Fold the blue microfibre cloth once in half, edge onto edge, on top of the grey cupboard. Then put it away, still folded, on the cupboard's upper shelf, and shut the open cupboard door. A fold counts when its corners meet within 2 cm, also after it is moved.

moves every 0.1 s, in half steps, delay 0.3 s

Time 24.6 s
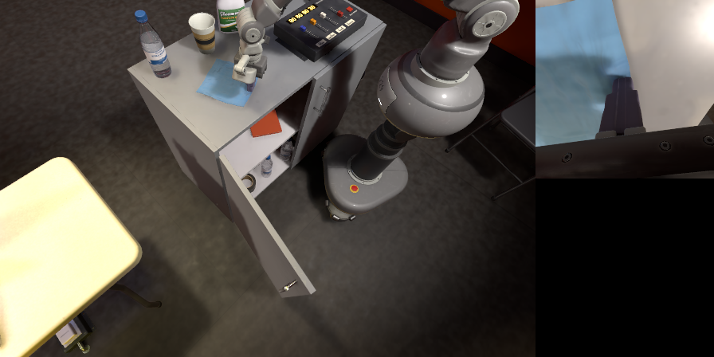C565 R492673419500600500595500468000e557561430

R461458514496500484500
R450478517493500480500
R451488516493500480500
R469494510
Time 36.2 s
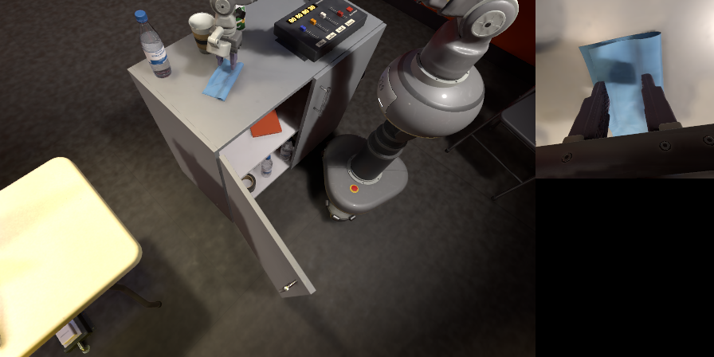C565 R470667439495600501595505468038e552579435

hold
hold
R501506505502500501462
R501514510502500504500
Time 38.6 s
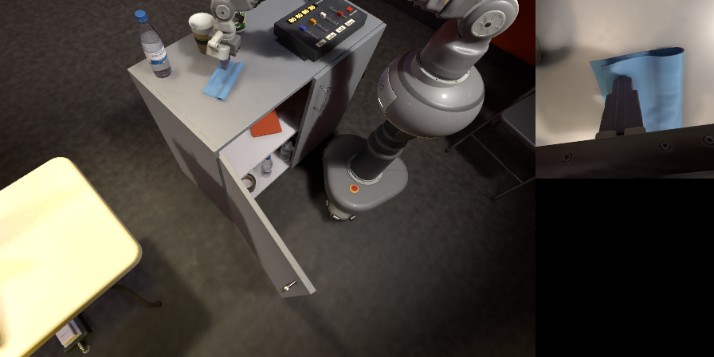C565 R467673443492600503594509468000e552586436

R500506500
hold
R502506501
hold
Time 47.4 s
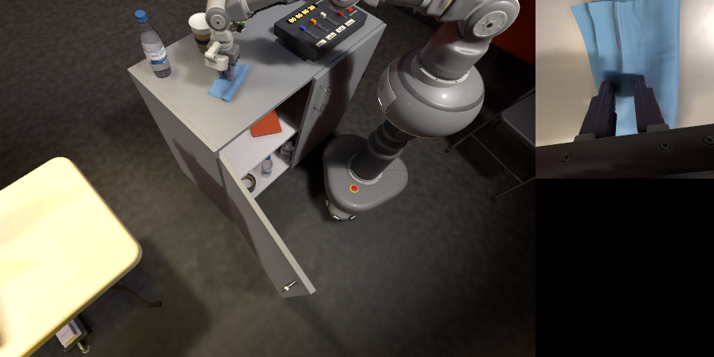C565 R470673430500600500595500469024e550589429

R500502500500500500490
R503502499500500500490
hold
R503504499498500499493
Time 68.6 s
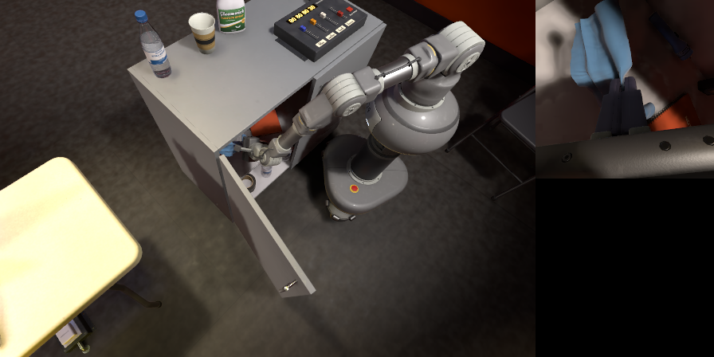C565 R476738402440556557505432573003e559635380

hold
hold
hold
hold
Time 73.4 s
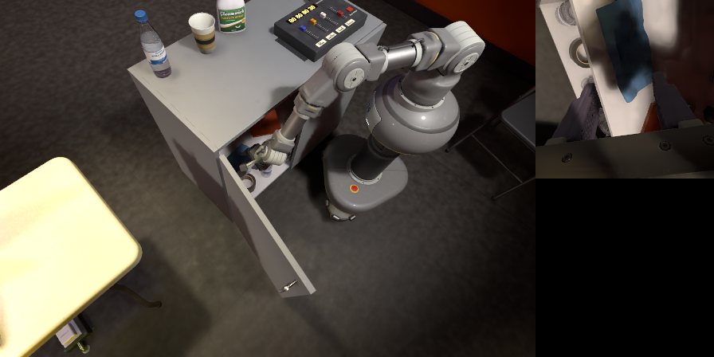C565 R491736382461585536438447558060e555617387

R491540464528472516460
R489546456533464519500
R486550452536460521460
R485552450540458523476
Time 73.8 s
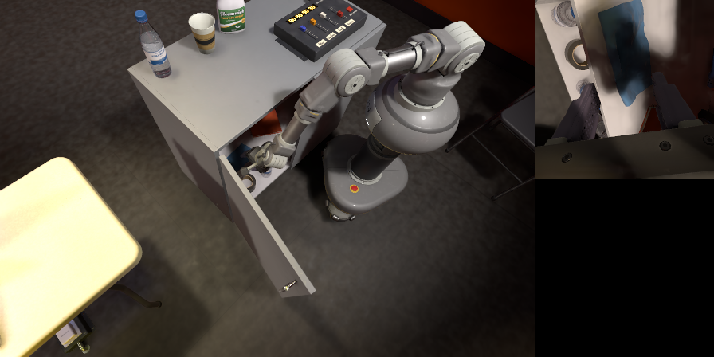C565 R490738381458583538437444554060e556620385

R486552448539460525500
R488550449537460524500
R489544452532464521500
R491536460528470516500
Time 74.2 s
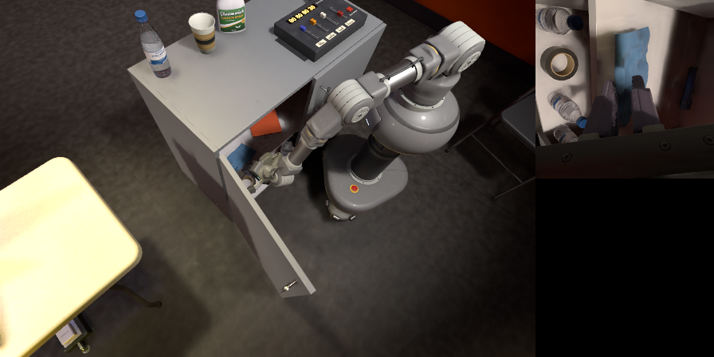C565 R488747373440568542436428524008e562634373

R495524474518480513500
hold
hold
R499502497502498501500
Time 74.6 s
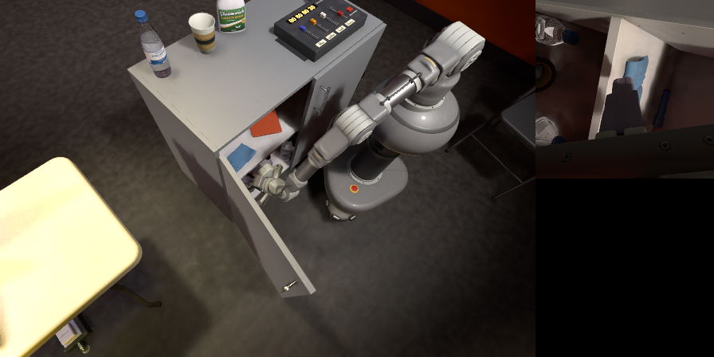C565 R486753367427555541441420501000e570652368

hold
hold
R500498500
hold
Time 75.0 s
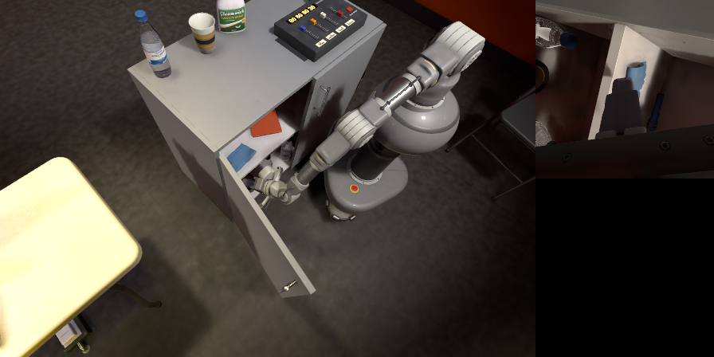C565 R486755365423550540443418495000e573657367

R500498504498500499500
R493492528491504499500
R483486560484510500500
R474478592477516500500
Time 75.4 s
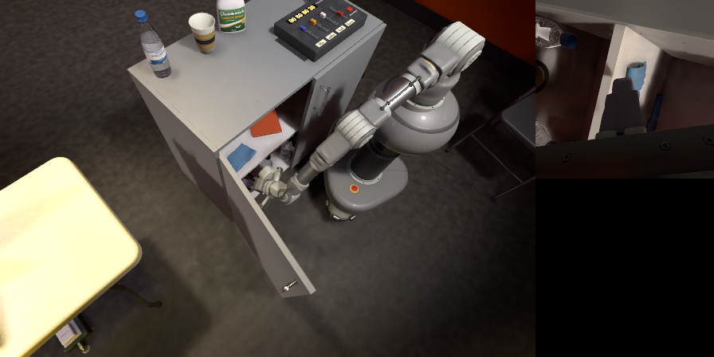C565 R485755365423550540443418494000e573657367

R469476609473520498500e448434541
R463480615472522497500
R458488612474522496500
R454500603477520496500
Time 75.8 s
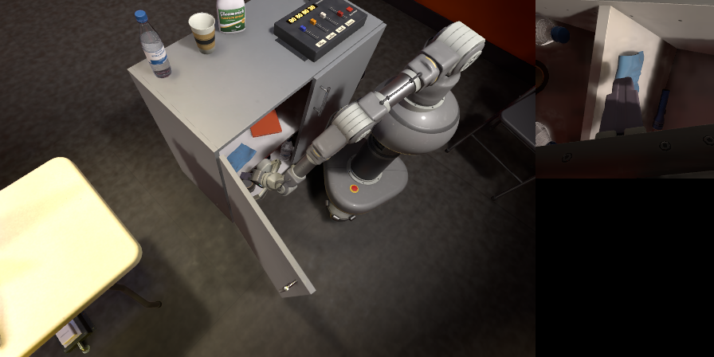C565 R483753374425554539443418505000e569651369

R448508592481516496500
R450516582483514497500
R453524572486512496500
R466530550487508495500
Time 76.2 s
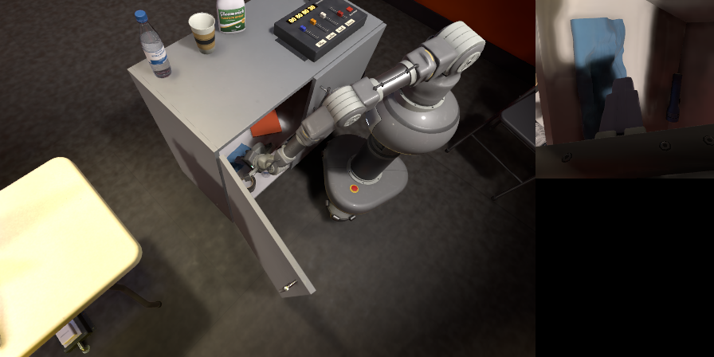C565 R476751392431561539444421523000e562644378

R481534528491506492500
R493524512
R498514503
hold
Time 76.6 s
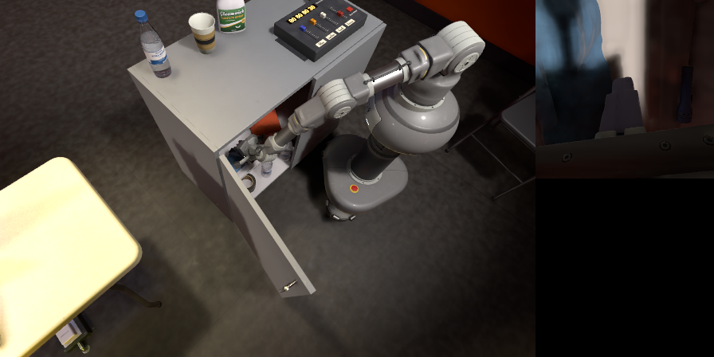C565 R469755403435565539444424533000e558649389

hold
hold
hold
R500500500
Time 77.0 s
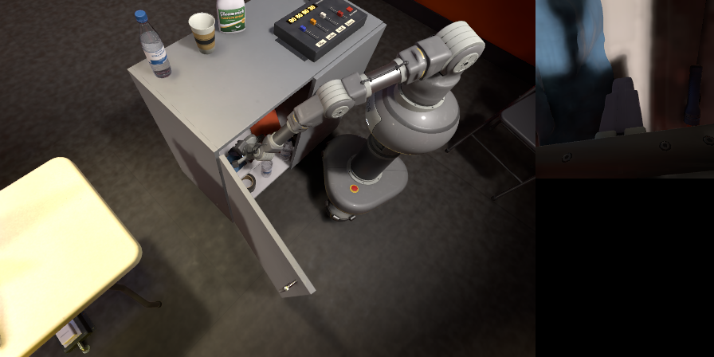C565 R468758404437567538442426535000e559653393

R499504502
R499508502
R498512503
R496512502
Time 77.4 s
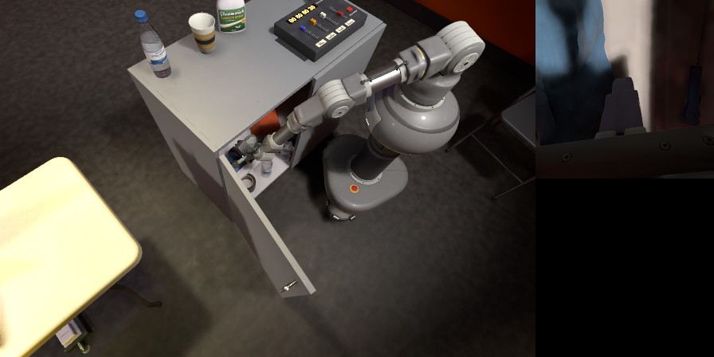C565 R468758404437567538442426535000e559653393

R499512502
R499512502
R500510500
R500512500
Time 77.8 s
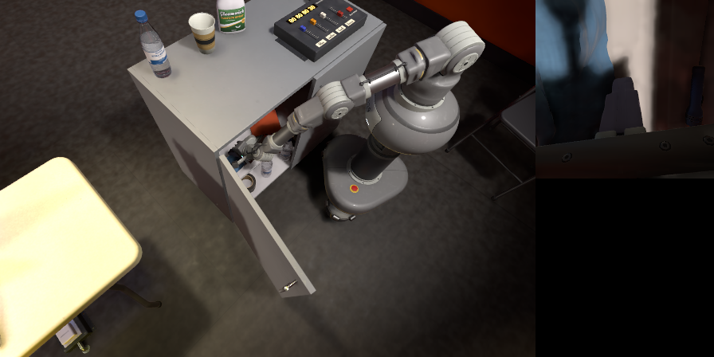C565 R468760404437567538442426535000e559656394

R500512500
R500512500
R500512500
R500500500
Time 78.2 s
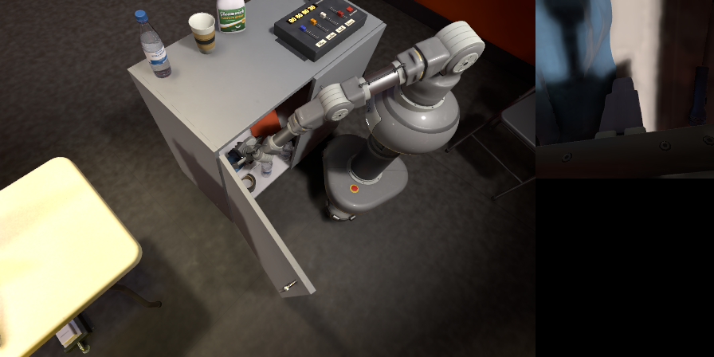C565 R468762404437567538442426535000e561659395

hold
hold
hold
hold
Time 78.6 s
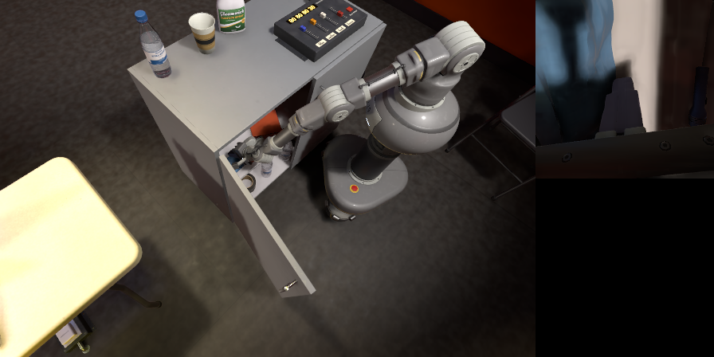C565 R468762404436567538443426535000e561662396

hold
R503500499
R506500497
R513500494
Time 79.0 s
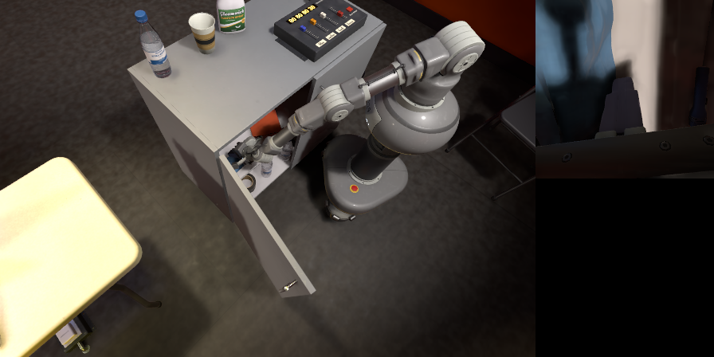C565 R468762404436567538443426535000e561661395

R518500490
R520500486
R522500483
R523500484
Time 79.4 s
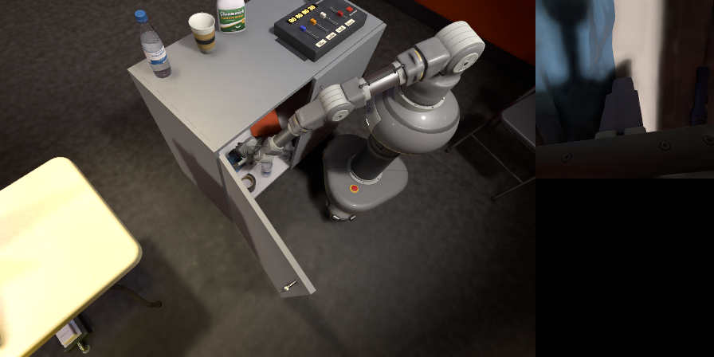C565 R469762404436567538443426535000e561660395

R521500487
R518500490
R511502493
hold
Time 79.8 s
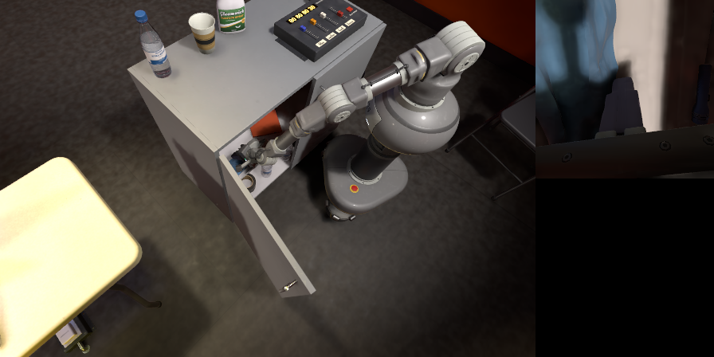C565 R472762401436567538443426535000e561657391

hold
hold
R503488499
R502474501
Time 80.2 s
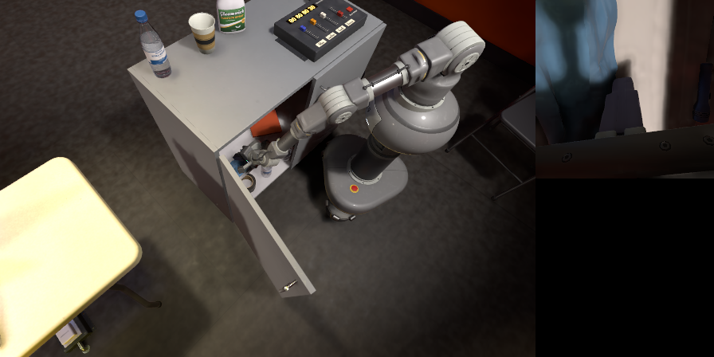C565 R474762400436567538443426535000e561655389

R502460508
R502452520
R506454534500504500500
R508456542
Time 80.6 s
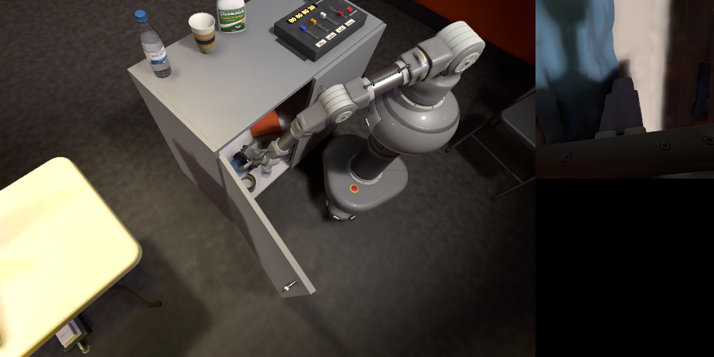C565 R474760400436567538443426535000e560653388

R508462542501506498500
R507468539
R505478526
R503488515500502500500
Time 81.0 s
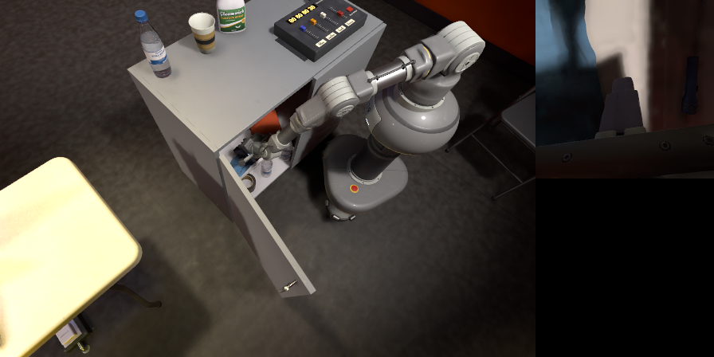C565 R475754404437567539443426535000e558643386

hold
hold
hold
hold
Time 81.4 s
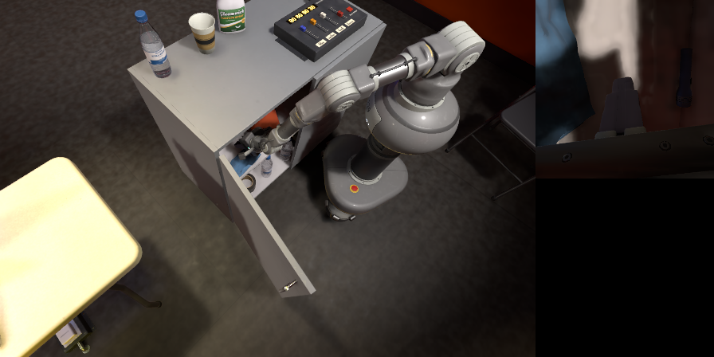C565 R476750409438567540443426536000e557638386

R508500498485518510528
R515500497469536517500e495490509
R523502497453554526500e493486512
R524502498445562530500e491484516
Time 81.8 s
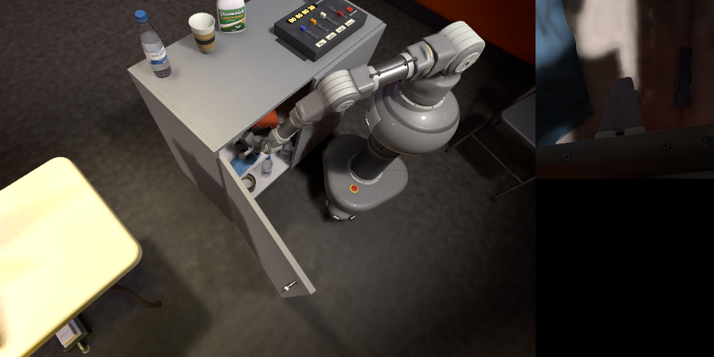C565 R476750409438567540444426537000e557638386

R527504497441568533500
R527504497440570532500
R527504497437570533500
R527502497437570533500
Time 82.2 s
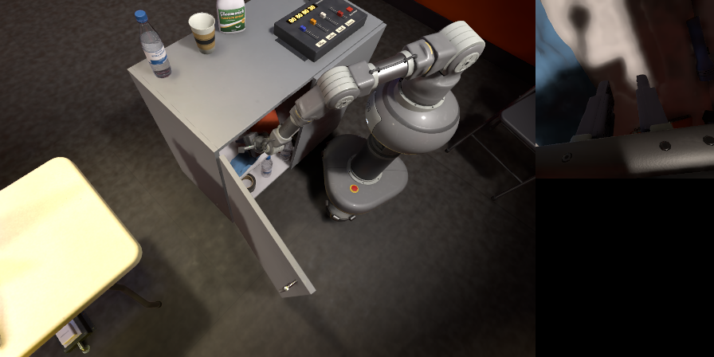C565 R479750409439568541464431563028e556636388

R528504496439570534500
R528504496440570532500
R528508496441566530500e488488537
R525514496445560526500
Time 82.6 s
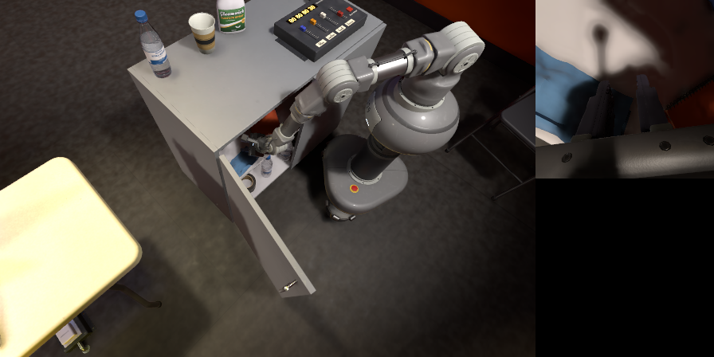C565 R484751408442571540512459590028e554633391

R521528496460542516500
R514536496475524506500
R509530496488508500500
hold
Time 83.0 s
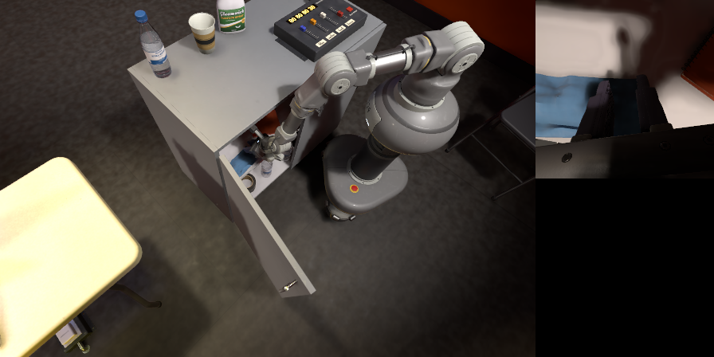C565 R488752408444574537549493587028e553631396

hold
hold
hold
R502502501
